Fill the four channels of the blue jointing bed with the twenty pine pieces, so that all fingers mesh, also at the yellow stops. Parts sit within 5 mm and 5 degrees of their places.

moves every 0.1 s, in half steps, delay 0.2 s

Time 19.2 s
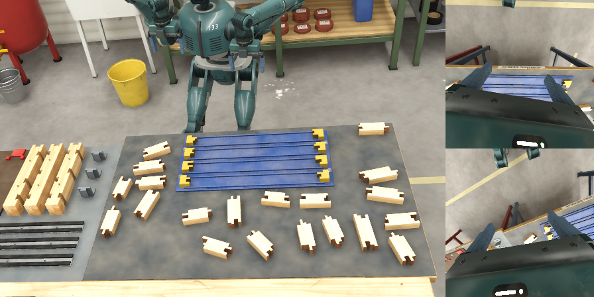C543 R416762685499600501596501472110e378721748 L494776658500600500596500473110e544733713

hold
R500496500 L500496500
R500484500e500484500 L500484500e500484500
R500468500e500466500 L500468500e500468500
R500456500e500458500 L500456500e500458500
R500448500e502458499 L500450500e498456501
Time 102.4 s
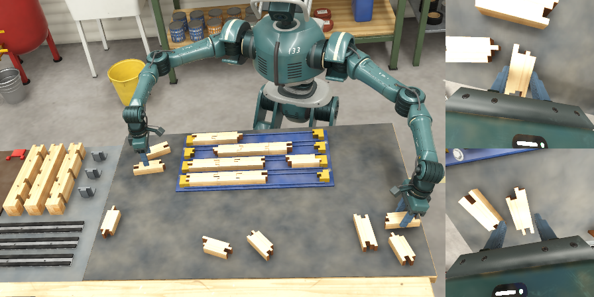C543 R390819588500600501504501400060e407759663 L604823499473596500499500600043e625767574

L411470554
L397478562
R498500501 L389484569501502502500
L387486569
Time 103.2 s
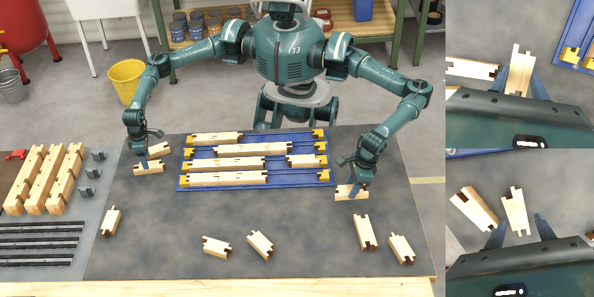C543 R389820587500600500506500400060e407760660 L565812523473596500501501600043e632763578

L390494568501502502500
L390494568
L389494569
L388494567500502500500e425492463
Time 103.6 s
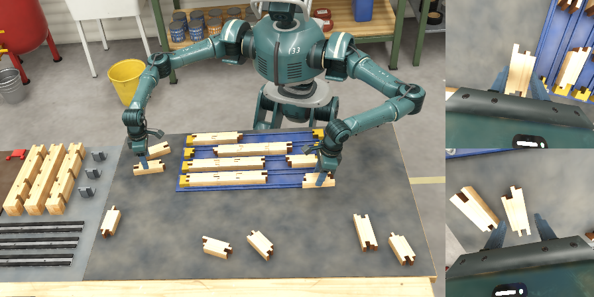C543 R389820587500600500506500400060e407760661 L541811538472596500502500600043e624763573

L390496566e415494466
L390496568e408500470
L390498568e404500475
L389498569501502502500e397496481
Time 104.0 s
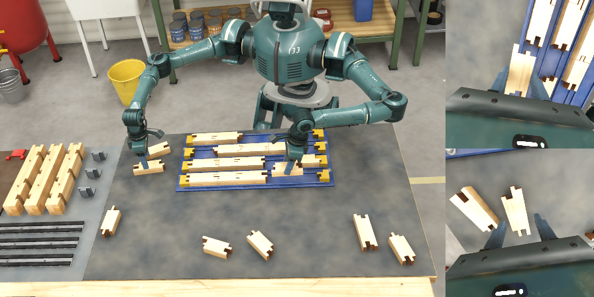C543 R389820587500600500506500400060e407760661 L516809553473596501503500600043e608762565

L389498569
L389498569500502500500
L390500566
L390498566
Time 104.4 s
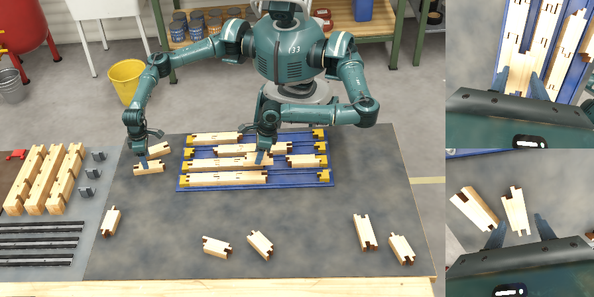C543 R389820587500600500506500400060e407760660 L492809569473596501504500600043e585762561

L390498566501502502500
L389500569
L390502568
L394502565
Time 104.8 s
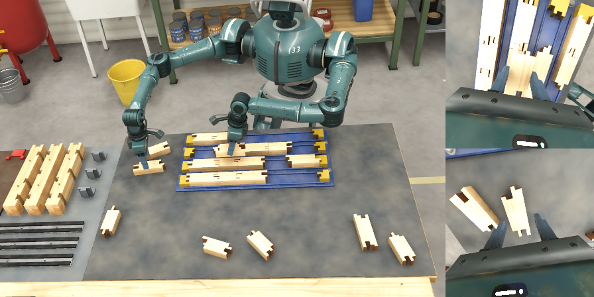C543 R389820587500600500506500400060e407760660 L467809584473596502505500600043e558762565

L411504552
L434508537501502502500
L464520519
L489532505
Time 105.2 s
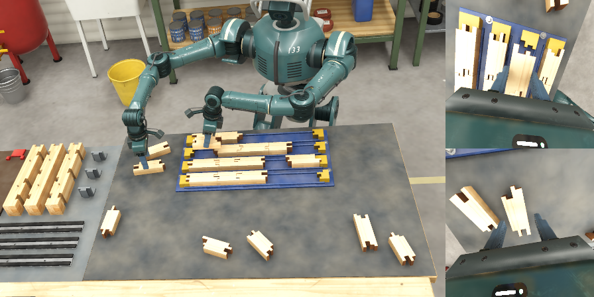C543 R389820587500600500506500400060e407760660 L446810597473596502506500600043e536761577

L499528498
L501516498
hold
hold
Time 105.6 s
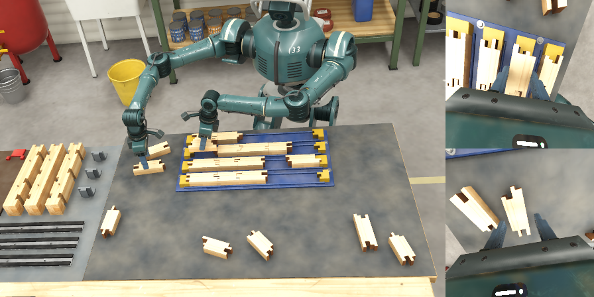C543 R389820587500600500506500400060e407760660 L443816599472596502506500600043e532764580

hold
R503510503 L501506502
R506518507 L499512504
R504518507 L499522504
R501516504 L501530502
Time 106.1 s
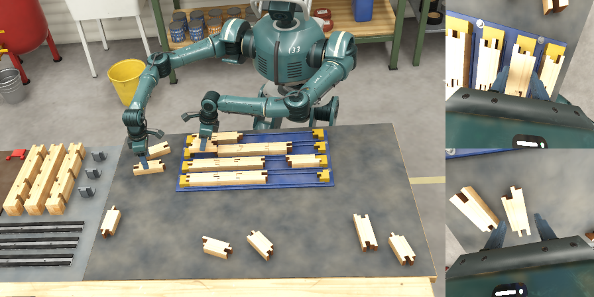C543 R390821587500600500506500400060e407760661 L443817599472596502506500600043e532764580

R501526502 L500534500
R501534502 L500530500
R500528500 L500522500
R500516500500500500460 L500512500500500500516
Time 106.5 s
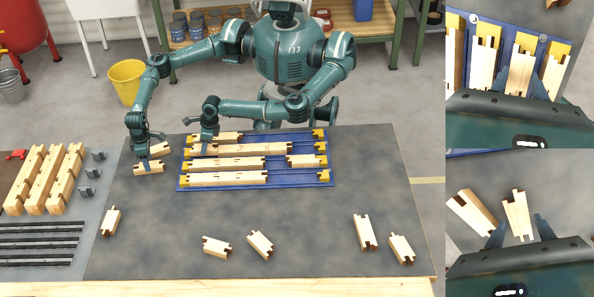C543 R390825588500600500506500400060e407762662 L443823599472596502506500600043e532768581

R500506500500498500460 L502508499
R500502500500498500460
R500500500500500500460 L500500500
R500500500500502500490
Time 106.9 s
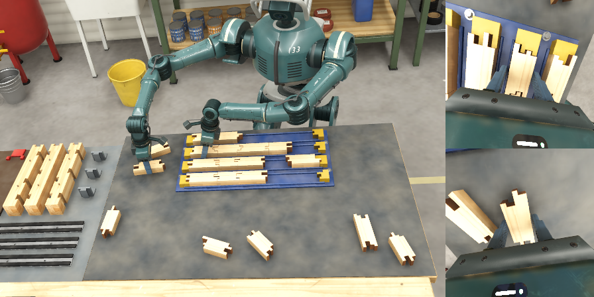C543 R390829589500600500506500400045e407764661 L443826599473596502506500600057e532769581

R500500500500500500490
R500496500500500500490 L500496500
R500470500 L500474500
R502448499 L505450496
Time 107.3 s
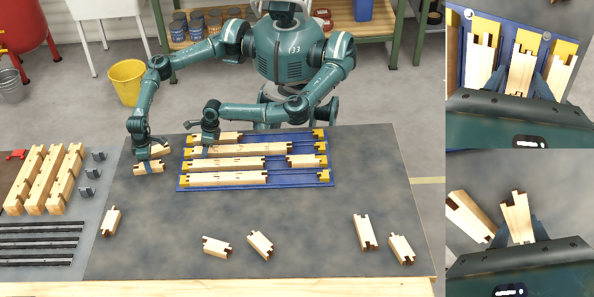C543 R390829589500600500506500400044e407764661 L443826599472596502506500600059e532769581

R502458499 L528448473499490498500
R500486500 L553462445499480496500
L576474422500472494500
R506498500 L591482412500468494500
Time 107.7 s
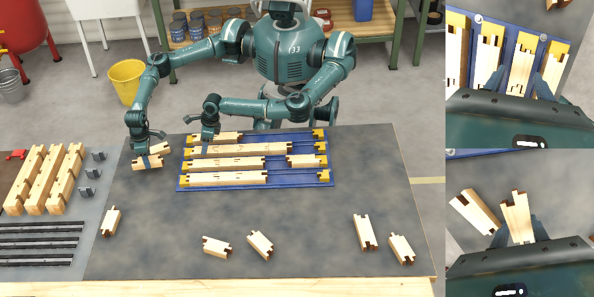C543 R391822589500600500506500400044e407761662 L446818597473596501503500600059e534765579

R538482502 L599488410500466494500
R573466502500502500500 L601492409502464493500
R605466504 L601494409502464493500
R624476505500504500500 L602496411502466493500
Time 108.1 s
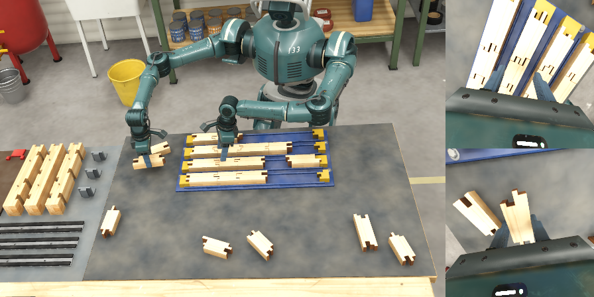C543 R394821589500600500506500400044e407760663 L464813579477597495480500598059e551762568

R631484507 L600496413502466493500
R635486506501504498500e509484479 L603498415502464493500
R637488505e512480470 L603498417503464495500
R634490504501502498500 L603500417503464495500e580494498
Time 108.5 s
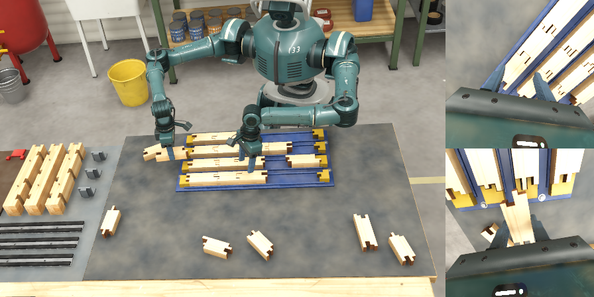C543 R419815590499600500504500400044e406758664 L487812559483598491455500589059e571760562

R635492506499504498500 L603500417505464495500e573490502
R635492506499504498500 L606502418505464495500
R632494504 L606504420505462495500
R634494504502504499500 L606504418505462495500
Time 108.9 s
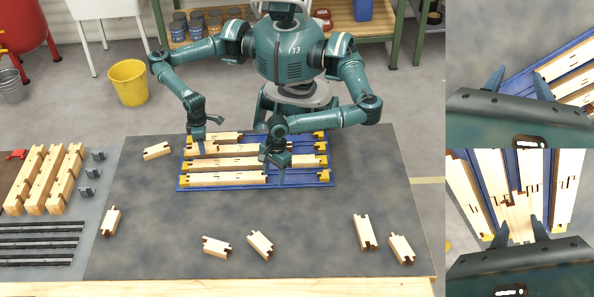C543 R449812591500600500501500400044e410755655 L510812540489599490432500573059e589760561

R633496506 L604504421505462496500
R633496506499504498500 L604504421505462496500
R633496506 L607506422505462496500
R633496506499504498500 L607508422505460496500
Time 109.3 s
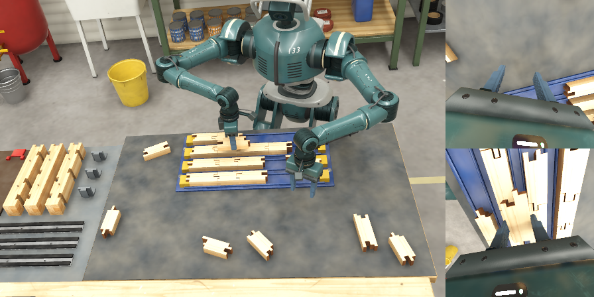C543 R478811592499600501499501400044e420754639 L533813523495600492414499551059e602760563

R632498504 L604510421505460496500
R635500506500504500500 L602512421505460496500
R635502506 L593516430504464499500
R628502505499502498500 L577518441504470499500
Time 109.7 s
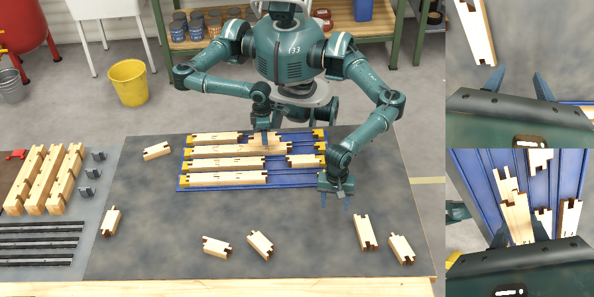C543 R507811593500600500496500400044e438753623 L556814505499600496403500523059e606761564

R607504505499502498500 L554518456502478499500
R578508503499502498500 L530518473499486498500
R542522501 L511512488
R512532499
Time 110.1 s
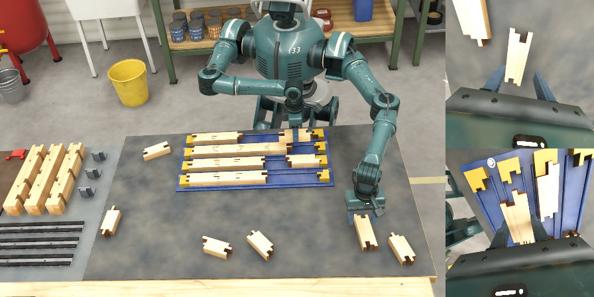C543 R534811594499600500494500400044e461753613 L574818493499600500400499499059e600762563

R500526500 L498500499
R498514501 L499500498500500500500
R498506501
hold
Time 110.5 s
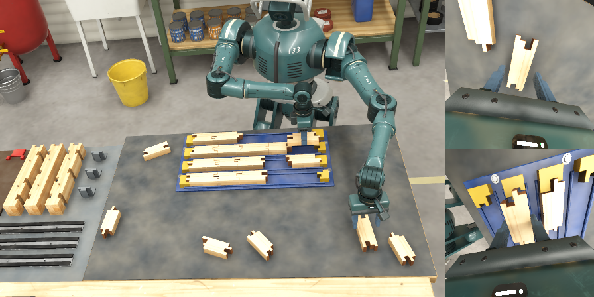C543 R540817594500600500493500400044e466756612 L575820491500600499400500497059e599763563

hold
R500500500
hold
R497506497
R495512495 L500502500
R495522497 L499508498
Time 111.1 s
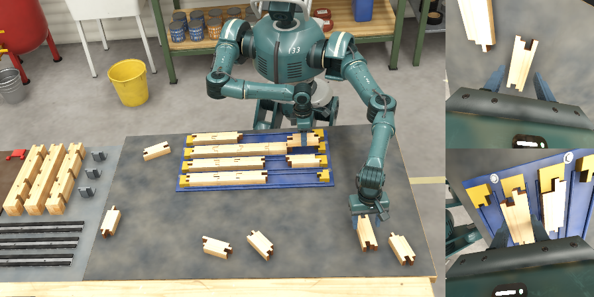C543 R539818594500600500493500400044e466756612 L575820491500600500400500497059e599763563

R500530500 L499518498
R500534500 L499532498
R500530500 L499538498
R500522500 L498528501
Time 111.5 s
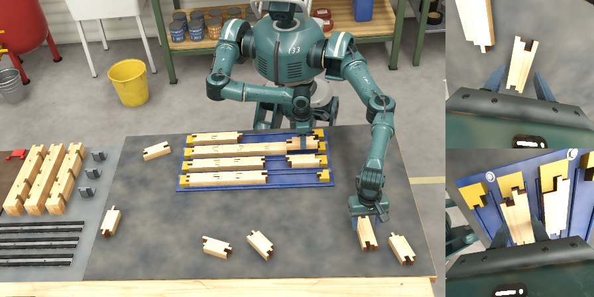C543 R539822594500600500493500400044e466759612 L575822491500600500400500497059e598764562

R500514500500500500516 L498516501500500500460
R500506500 L500506500500500500460
L500502500500500500460
L500500500500500500460
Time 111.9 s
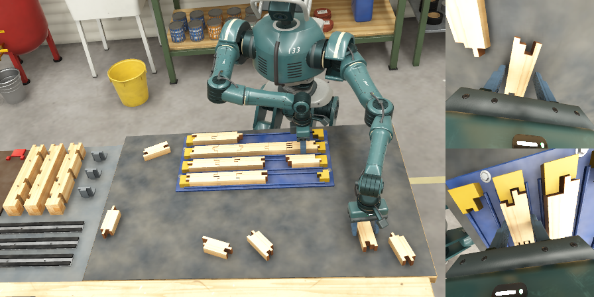C543 R539827594500600500494500400044e466761612 L575828491500600500400500497055e597766562

L500500500500500500490
L500500500500500500490
R500496500 L500496500500500500490
R500474500 L500470500
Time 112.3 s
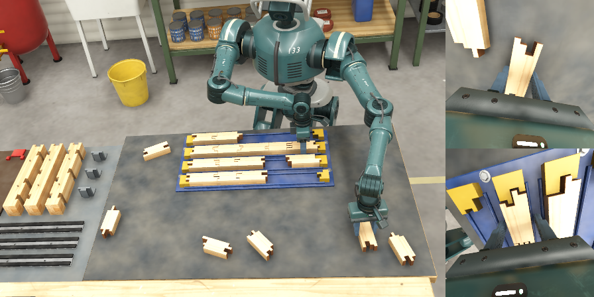C543 R539828594500600500494500400060e466762612 L575828491500600500400500497043e597767562

R496450501500504500500 L497446505500502500500
R470446504499524498500 L484444523500510500500
R441458511498546494500 L468456549500518500500
R416470511497562490500 L450468574500528500500
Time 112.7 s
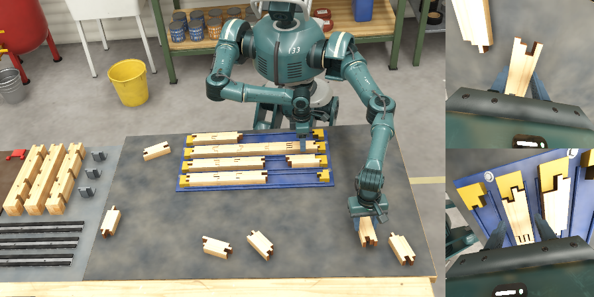C543 R538820594501600500490500401060e465759612 L574820492500600500400500498043e598764563

R405480508497570488500 L439476592502534501500e555486518
R393488503495574489500 L432482604502540501500e542486515
R384492500493578491500 L426486612502542501500
R379496497492578492500e401490576 L424488615502544499500
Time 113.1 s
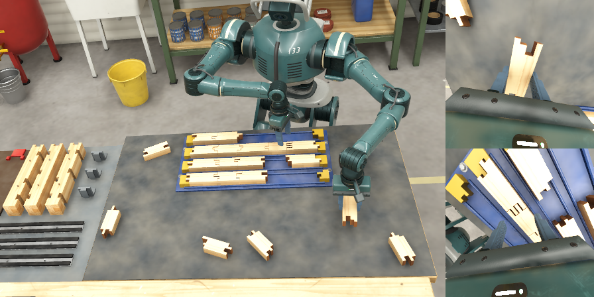C543 R519815596507600495445500417060e446755619 L563814508500600499402500521043e610760566

R376498495492576494500 L424490613502544499500
R374498496491574496500 L424492613502544501500
R374500496491570498500 L424494615502544501500
R372502497491568498500 L423496617502544499500
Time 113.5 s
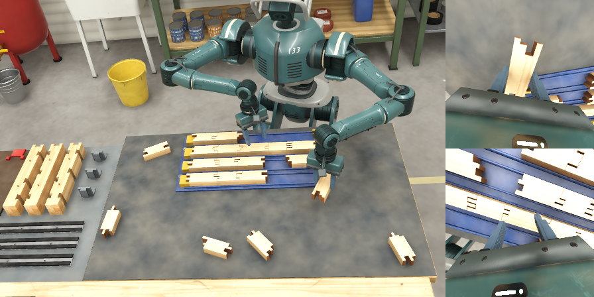C543 R492813595507599484408500461060e423754636 L547811533500600499414501551043e614759567

R369502500489564499500 L422496615502544499500
R371502505490562501500 L422496615502544501500
R374504509492560502500e469500581 L424496615501544502500e428492481
R372506511493558504500e478498575 L426498612500544500500
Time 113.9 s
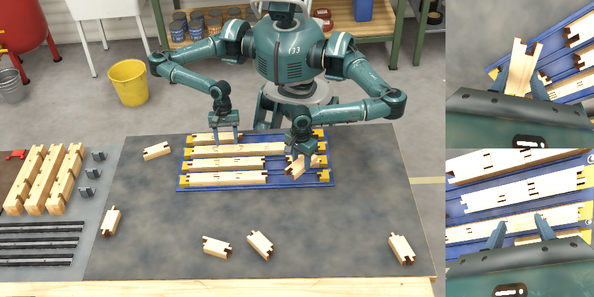C543 R464814595498597475401501511060e409756656 L531810558501600500436501577043e607759565

R371504516491558505500 L425498610502544499500
R373506521493558506500 L424498613502544499500
R372508526493556506500 L424498613501544502500
R373510530493556506500 L426502612501542502500
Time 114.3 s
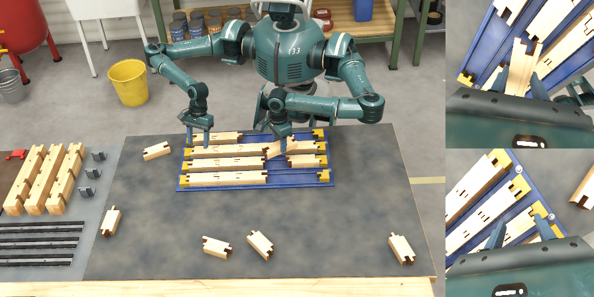C543 R436815598484595473415501553060e404756674 L514810583501600500465501594043e589758561

R377510535494556508500e496502553 L426504612502542501500
R389512535496550507500 L437506595502536499500
R405514533498542507500 L454508571500528500500
R431518528499532504500 L474518539501516502500
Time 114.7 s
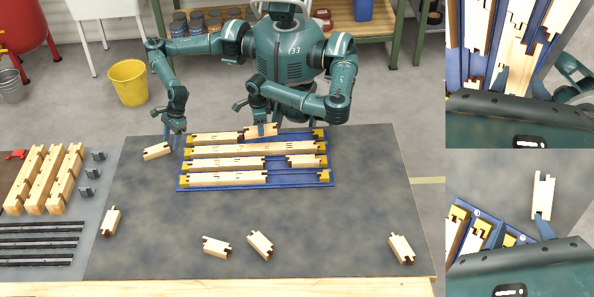C543 R409817605469593479445500583060e402758687 L498811608500600500496500600043e562758564

R454518519499522504500 L491530513
R476512511499512502500 L500528500
L500518500
L500508500
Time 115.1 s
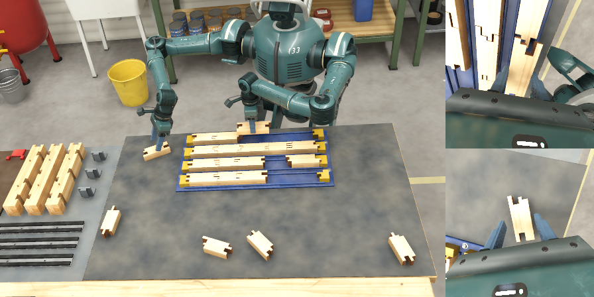C543 R395821611462592486464500593060e402760692 L493815615500600500507500600043e552760568

hold
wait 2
L499502498
R499502498 L498508494
R497508497 L499518496
